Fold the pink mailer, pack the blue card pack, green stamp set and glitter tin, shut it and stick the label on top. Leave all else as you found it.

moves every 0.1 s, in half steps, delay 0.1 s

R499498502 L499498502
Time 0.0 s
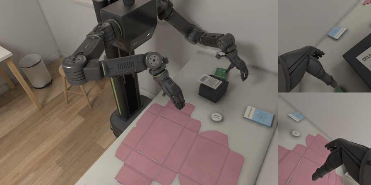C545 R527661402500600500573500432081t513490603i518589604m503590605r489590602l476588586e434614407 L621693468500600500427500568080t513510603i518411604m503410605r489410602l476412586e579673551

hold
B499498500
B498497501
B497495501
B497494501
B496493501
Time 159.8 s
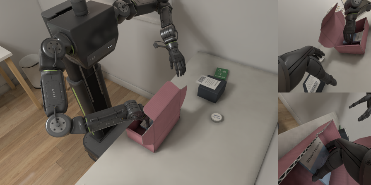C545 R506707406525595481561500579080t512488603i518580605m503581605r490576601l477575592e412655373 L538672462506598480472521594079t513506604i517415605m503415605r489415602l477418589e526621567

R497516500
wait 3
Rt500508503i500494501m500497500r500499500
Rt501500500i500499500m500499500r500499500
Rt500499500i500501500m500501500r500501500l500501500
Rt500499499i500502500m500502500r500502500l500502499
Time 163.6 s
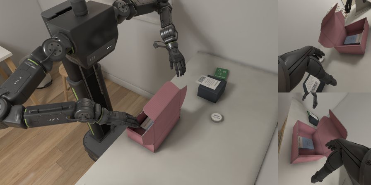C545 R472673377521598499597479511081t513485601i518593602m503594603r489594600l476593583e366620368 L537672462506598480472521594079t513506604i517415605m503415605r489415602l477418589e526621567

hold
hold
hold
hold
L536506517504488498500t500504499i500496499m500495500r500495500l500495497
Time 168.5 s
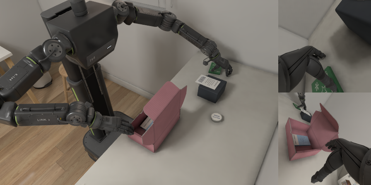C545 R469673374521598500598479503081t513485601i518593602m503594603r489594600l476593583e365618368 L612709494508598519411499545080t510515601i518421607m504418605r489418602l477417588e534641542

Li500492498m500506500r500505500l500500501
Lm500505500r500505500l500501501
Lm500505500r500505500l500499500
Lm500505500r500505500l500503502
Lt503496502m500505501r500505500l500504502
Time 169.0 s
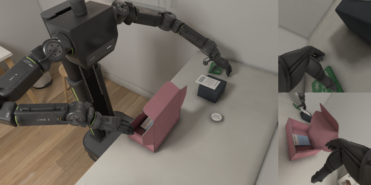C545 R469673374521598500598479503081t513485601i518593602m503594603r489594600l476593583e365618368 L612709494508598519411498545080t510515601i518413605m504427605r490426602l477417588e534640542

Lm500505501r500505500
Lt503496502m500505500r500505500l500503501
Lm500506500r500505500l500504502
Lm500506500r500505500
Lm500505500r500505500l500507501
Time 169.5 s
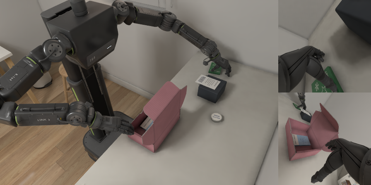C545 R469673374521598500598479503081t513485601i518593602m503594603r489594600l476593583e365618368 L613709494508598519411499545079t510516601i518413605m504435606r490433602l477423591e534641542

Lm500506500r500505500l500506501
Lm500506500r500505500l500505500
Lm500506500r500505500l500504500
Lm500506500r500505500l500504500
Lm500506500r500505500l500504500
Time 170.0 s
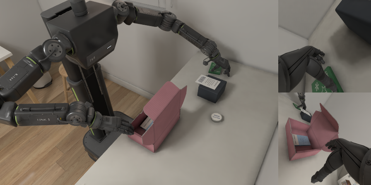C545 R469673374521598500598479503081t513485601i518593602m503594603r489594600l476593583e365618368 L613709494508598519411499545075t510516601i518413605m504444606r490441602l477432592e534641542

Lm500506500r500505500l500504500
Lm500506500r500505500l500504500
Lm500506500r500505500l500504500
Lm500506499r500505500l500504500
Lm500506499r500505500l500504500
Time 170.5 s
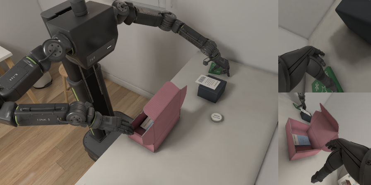C545 R469673374521598500598479503081t513485601i518593602m503594603r489594600l476593583e365618368 L613709494508598519411499545070t510516601i518413605m504453606r490449602l477438592e534641542

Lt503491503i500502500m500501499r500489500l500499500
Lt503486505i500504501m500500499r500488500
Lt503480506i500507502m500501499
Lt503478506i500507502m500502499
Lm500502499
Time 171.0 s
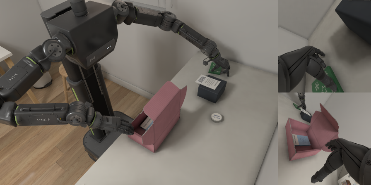C545 R469673374521598500598479503081t513485601i518593602m503594603r489594600l476593583e365618368 L612709494508598519411499545063t510513602i518418606m504456604r490439602l477438592e534640543

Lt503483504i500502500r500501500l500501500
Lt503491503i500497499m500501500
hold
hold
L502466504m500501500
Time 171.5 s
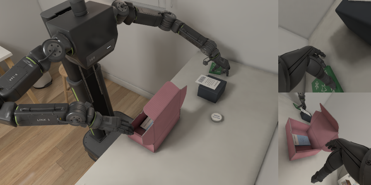C545 R469673374521598500598479503081t513485601i518593602m503594603r489594600l476593583e365618368 L612709494508598519411498545061t509512602i518419606m504456604r490440602l477438592e534640542

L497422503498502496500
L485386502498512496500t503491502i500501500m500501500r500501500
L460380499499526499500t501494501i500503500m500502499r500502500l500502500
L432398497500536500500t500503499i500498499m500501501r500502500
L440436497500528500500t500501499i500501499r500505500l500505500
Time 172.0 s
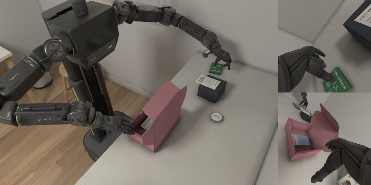C545 R470673374521598500598479503081t513485601i518593602m503594603r489594600l476593583e365618368 L609691494511598518415500553047t513499606i518421606m504458604r490441602l477439592e533631554

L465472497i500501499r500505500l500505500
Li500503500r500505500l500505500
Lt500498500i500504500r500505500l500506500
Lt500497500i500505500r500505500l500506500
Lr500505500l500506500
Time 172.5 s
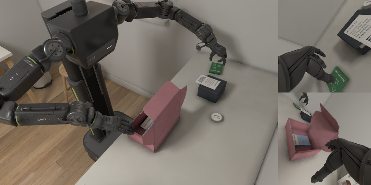C545 R470673374521598500598479503081t513485601i518593602m503594603r489594600l476593583e365618368 L603685493513598517420500561046t513500605i518423606m504458605r490448602l477447592e532628557

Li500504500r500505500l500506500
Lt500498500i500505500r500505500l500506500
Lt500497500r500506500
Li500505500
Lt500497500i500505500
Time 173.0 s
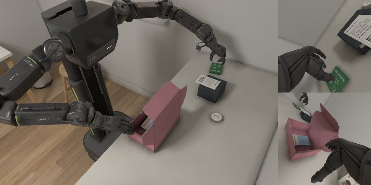C545 R469673374521598500598479503081t513485601i518593602m503594603r489594600l476593583e365618368 L603685494512598517420500561039t513496605i517430605m504458605r490456603l477456592e532628557

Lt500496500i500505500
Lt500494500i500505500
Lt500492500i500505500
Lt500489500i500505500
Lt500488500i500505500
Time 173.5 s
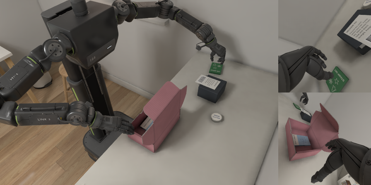C545 R469673374521598500598479503081t513485601i518593602m503594603r489594600l476593583e365618368 L603685494513598517420500561027t513488605i517438605m504458605r490458602l477456592e532628557

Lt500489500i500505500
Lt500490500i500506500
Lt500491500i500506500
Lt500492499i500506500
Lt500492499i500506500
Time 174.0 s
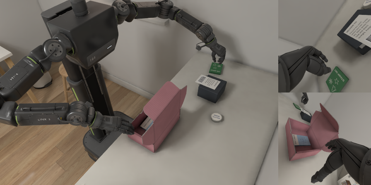C545 R469673374521598500598479503081t513485601i518593602m503594603r489594600l476593583e365618368 L603685494512598517420500561007t513472605i517447606m504458605r490458602l477456592e532628557

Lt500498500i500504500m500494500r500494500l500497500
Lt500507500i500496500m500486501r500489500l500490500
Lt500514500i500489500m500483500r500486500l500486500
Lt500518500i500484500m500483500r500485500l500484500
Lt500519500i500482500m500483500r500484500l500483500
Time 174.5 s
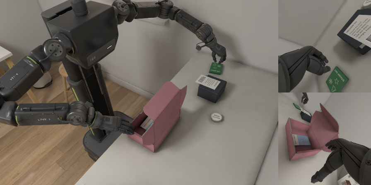C545 R469673374521598500598479503081t513485601i518593602m503594603r489594600l476593583e365618368 L603685494512598517420500561020t513477605i517443606m504444606r490446602l477445592e532628557

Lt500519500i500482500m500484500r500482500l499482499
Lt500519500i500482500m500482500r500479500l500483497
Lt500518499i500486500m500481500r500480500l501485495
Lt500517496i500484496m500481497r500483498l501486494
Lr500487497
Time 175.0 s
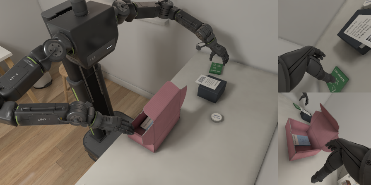C545 R469673374521598500598479503081t513485601i518593602m503594603r489594600l476593583e365618368 L603685494512598517420500561078t513506605i518416606m503416606r489417603l477419589e532628557

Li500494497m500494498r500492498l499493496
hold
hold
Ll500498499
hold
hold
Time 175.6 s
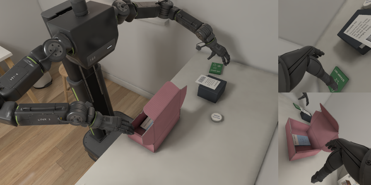C545 R469673374521598500598479503081t513485601i518593602m503594603r489594600l476593583e365618368 L603685494512598517420500561080t513514601i517411604m503407604r489406600l477410584e532628557

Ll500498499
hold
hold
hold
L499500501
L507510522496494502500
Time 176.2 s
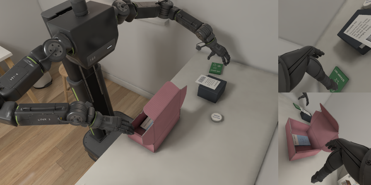C545 R469673374521598500598479503081t513485601i518593602m503594603r489594600l476593583e365618368 L603685494513598517420500561080t513514601i517411604m503407604r489406600l477409584e532628557

L516524547490486505500
L524536566485478508500
L526542573483476509500
L522554561483476509500
L516564547485478511500
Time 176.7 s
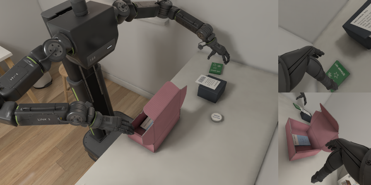C545 R469673374521598500598479503081t513485601i518593602m503594603r489594600l476593583e365618368 L607692504506599509413501550080t513514601i517410604m503407604r489406600l477409584e530629560

L510552528489484506500
L503528514
hold
hold
hold
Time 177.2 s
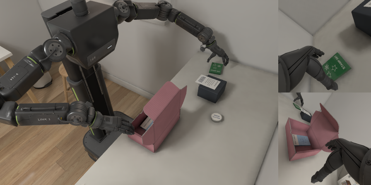C545 R469673374521598500598479503081t513485601i518593602m503594603r489594600l476593583e365618368 L609700509502600503409500542080t513514601i517410604m503407604r489406600l477409584e530631559

L497522500
L499546501
L499550501
L497534503
L496522502
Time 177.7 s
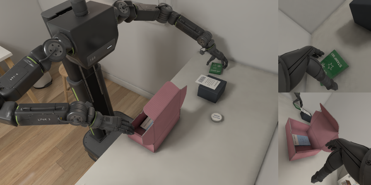C545 R470673374521598500598479503081t513485601i518593602m503594603r489594600l476593583e365618368 L609708509502600503409500542080t513514601i517410604m503407604r489406600l477409584e530635556

L496518502
hold
hold
L499500499
Lt500498501i500504501m500503501r500503502l500505503
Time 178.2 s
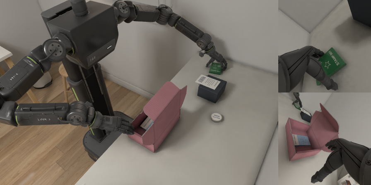C545 R469673374521598500598479503081t513485601i518593602m503594603r489594600l476593583e365618368 L609710509502600503409500542080t513514601i517410604m503407604r489406600l477409584e530636556

Lt500495503i500506502m500505502r500505502l500506504
Lr500506501
Lt500495502i500503500m500504501r500506500l500504502
L499498501t500496501i500501499m500505500r500505500l500504502
Lt500497501i500500499r500505500
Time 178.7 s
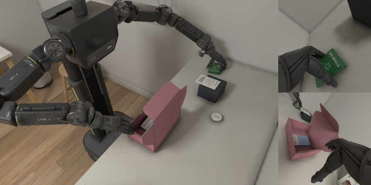C545 R469673374521598500598479503081t513485601i518593602m503594603r489594600l476593583e365618368 L609710509502600503409500542079t513508604i517419607m503414605r490415602l477417589e530636556

Lt500497501i501493498m500505500r500506500l500502501
Lt500494500m500505500r500505500l500503501
Lm500505500r500505500l500503501
Lm500505500r500506500l500503501
Lt500496500m500505500l500505502
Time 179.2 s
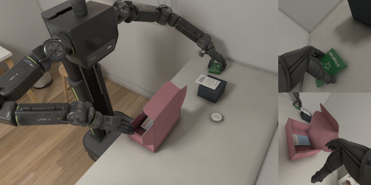C545 R469673374521598500598479503081t513485601i518593602m503594603r489594600l476593583e365618368 L609710509502600503409500542072t513502604i518414605m503421605r489422602l477422590e530636556

Lt499501500m500505500r500500501l500509501
Lm500501500r500499500
Lt499492501i500501500r500501500l500495499
Lt500484501i499505501m500502500r500501500
Lt501480501i499506502m500504500r500502500
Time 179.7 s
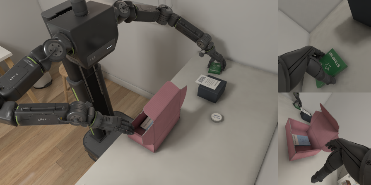C545 R469673374521598500598479503081t513485601i518593602m503594603r489594600l476593583e365618368 L609710509502600503409500542068t513501605i518418606m503422605r489422602l477423591e530636556

Lt501483501m500506500r500503500
hold
Lt499486500m500507500r501504500
hold
Li501503501
hold
L497492500
L497456500
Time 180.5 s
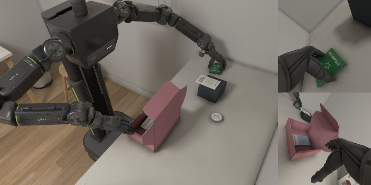C545 R469673374521598500598479503081t513485601i518593602m503594603r489594600l476593583e365618368 L609710509502600503409500542067t514499605i518418606m503421605r490422602l477423591e530636556

L496416499
L486388498500508500500
L469386493500520500500
L443400485499530499500t497486500
L420418478500536497500
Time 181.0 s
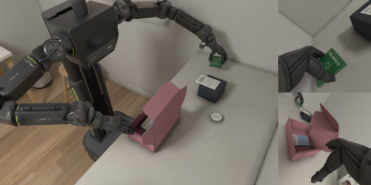C545 R469673374521598500598479503081t513485601i518593602m503594603r489594600l476593583e365618368 L606692508503600503412501548067t514499605i518418606m503421605r490422602l477423591e528625564

L401438472500540497500
L391450468500542497500
L387462461499542499500
L386468455500542500500
L390476445500542500500
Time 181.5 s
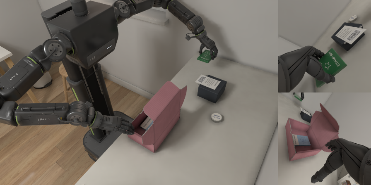C545 R469673374521598500598479503081t513485601i518593602m503594603r489594600l476593583e365618368 L584679501507600502431503572067t513499605i518418607m503421605r490422602l477423591e521612574

L395484436500542500500
L401492428499542499500t500486500r500505501
L403496422499542499500
L406498419499542499500
L407498417499542499500r500503500
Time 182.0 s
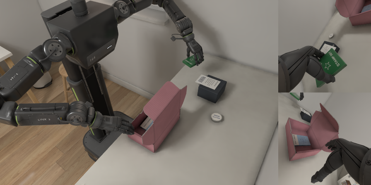C545 R469673374521598500598479503081t513485601i518593602m503594603r489594600l476593583e365618368 L562677486509600500457504590067t513499605i518418607m503422605r489422602l477423591e522614573

L407500417499542499500
L409500419500542497500e528548463
L409500419500542497500
L409498419500540497500
L407498417499540499500
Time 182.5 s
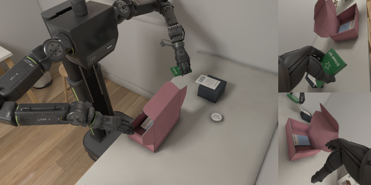C545 R469673374521598500598479503081t513485601i518593602m503594603r489594600l476593583e365618368 L542677468510599497488504599067t513499605i518418607m503422605r489422602l477423591e528625564

L413498423499538499500
L438498449499528499500
hold
L490498496
hold
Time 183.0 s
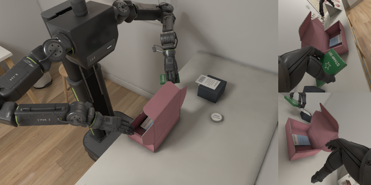C545 R469673374521598500598479503081t513485601i518593602m503594603r489594600l476593583e365618368 L529677455511599495509504599067t513499605i518418607m503422605r489422602l477423591e532633555

hold
L477502466498508496500
L453502430497516492500
L435504402495522487500
L431504398495522487500e518556386
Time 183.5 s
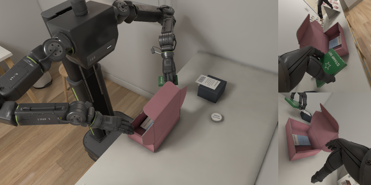C545 R469673374521598500598479503081t513485601i518593602m503594603r489594600l476593583e365618368 L524677448513599493515505599067t513499605i518418607m503422605r489422602l477423591e534640544

L431504398495522487500
L432504399494522489500
L436506398494520489500
L443510396495516490500
L456520394497510494500i499502500m501507499r500504500
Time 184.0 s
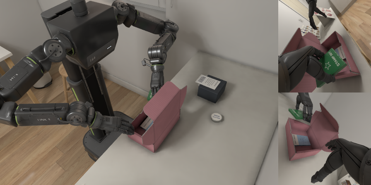C545 R469673374521598500598479503081t513485601i518593602m503594603r489594600l476593583e365618368 L510679424520597487532506595067t513499605i518418607m503422605r489422602l477423591e534650518

L469534395
L480562419
L488584448499500501500
L496584478503500508500
L501568493511500515500
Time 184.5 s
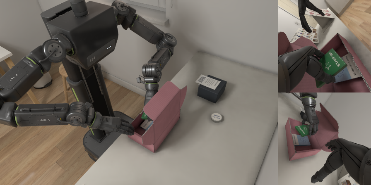C545 R469673373521598500598479503081t513485601i518593602m503594603r489594600l476593583e365618368 L504691405521597486535506594067t513500604i517419607m503422605r489423602l477423591e528657502

L504554501515500522500
L503546500517500523500t499484500i500501500m501505500
L504540501514500521500
L503532500509500514500
L501526501506500508500
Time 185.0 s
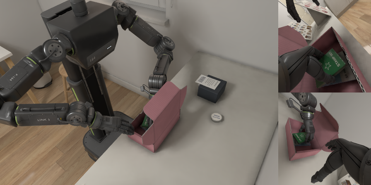C545 R469673374521598500598479503081t513485601i518593602m503594603r489594600l476593583e365618368 L504703404505600497535501594067t513500604i517419607m504422605r489423602l477423591e526658500

L500522503
hold
hold
L500500503
hold
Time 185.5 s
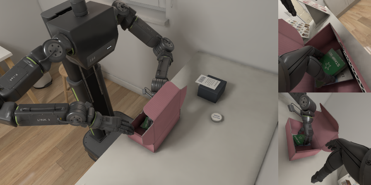C545 R469673374521598500598479503081t513485601i518593602m503594603r489594600l476593583e365618368 L504706404503600499535500594067t513500604i517419607m504422605r489423602l477423591e525659499

hold
hold
hold
L500498506
hold
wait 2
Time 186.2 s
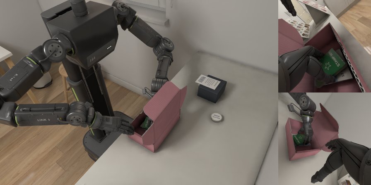C545 R469673374521598500598479503081t513485601i518593602m503594603r489594600l476593583e365618368 L504706405503600499535500594067t513500604i517419607m504422605r489423602l477423591e525659500

hold
Lt500492501i501500500m500503500r500502500l500499500
Lt500501500i500499500m500501500r500501500l500499500
Lm500499500r500499500
Lt500501500i500498499m500498500r500498500l500499499
Lt500501500i500497499m500497500r500497500l500498499
Lt500502500i500496499m500497500r500497500l500496499
Lt500503500i500494498m500496500r500496500l499495498
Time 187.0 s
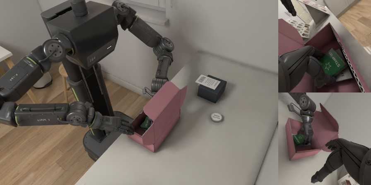C545 R469673374521598500598479503081t513485601i518593602m503594603r489594600l476593583e365618368 L504706405503600499535500594072t513503604i517418606m504419605r489420602l478422591e525659500

Lt500504500i500494498m500496500r500496500l499495498
Lm500496500r500495500l499494497
Ll500496498
L499490501499500499500i500498499
L499476501496500496500
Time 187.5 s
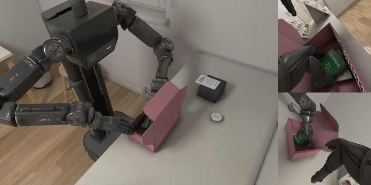C545 R469673374521598500598479503081t513485601i518593602m503594603r489594600l476593583e365618368 L504706405503600499535500594080t513508604i517415605m504414605r489414602l477415588e525659500

L499460504491500489500i500499500
L497448506485500481500
L495438506482500475500r501500500
L493428507482500475500e515484511
L492420523487500482500e520478516
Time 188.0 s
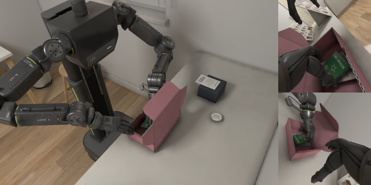C545 R469673374521598500598479503081t513485601i518593602m503594603r489594600l476593583e365618368 L504696405515598490535504594080t513508604i517414605m504414605r489414602l477415587e528657502

L496414545493500490500t499500500e528470531
L503424573497496497500
L515440596500488503500
L533460606503474508500
L551472607505460515500
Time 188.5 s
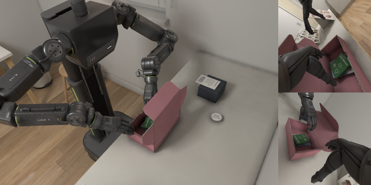C545 R469673374521598501598479503081t513485601i518593602m503594603r489594600l476593583e365618368 L505680418521597486531507595080t512508604i517414605m504414605r490414602l477415587e533651516

L566478602505452518500
L576482597506448520500
L580484596506446520500
L582486594506444520500
L583486596506444520500
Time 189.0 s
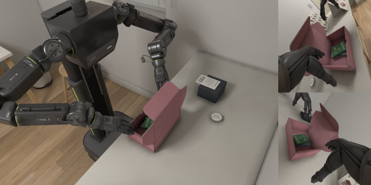C545 R469673374521598500598479503081t513485601i518593602m503594603r489594600l476593583e365618368 L520675440511599495493506600080t512508604i517414605m504414605r490414602l477415587e534645539

L583486596505446518500
L567486578505456515500
L539492547503474508500
hold
hold
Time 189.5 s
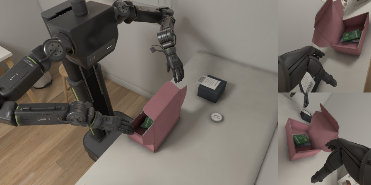C545 R469673374521598500598479503081t513485601i518593602m503594603r489594600l476593583e365618368 L534673456500600500461500592080t512508604i517414605m504414605r490414602l477415587e532637552

hold
L499498501
L521500495m500499500r500499500
L559504481
L593508466t500501500i500499500l500499500e517504464
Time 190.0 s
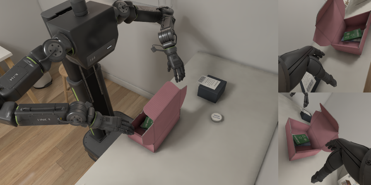C545 R469673374521598500598479503081t513485601i518593602m503594603r489594600l476593583e365618368 L536673455500600500461500592080t512508604i517414605m504414605r490413602l477415587e532637551

L612508459500498500500
L614510453
L611510447499498499500
L604512438
L595512427
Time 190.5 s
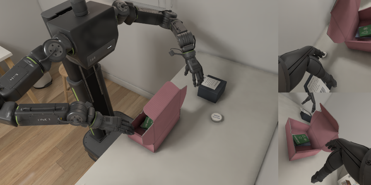C545 R469673374521598500598479503081t513485601i518593602m503594603r489594600l476593583e365618368 L560676445499600501461499592080t512508604i517414605m504413605r490413602l477414587e537640537

L586514416
L581516409500498497500
L573526406
L563540408
L543560415
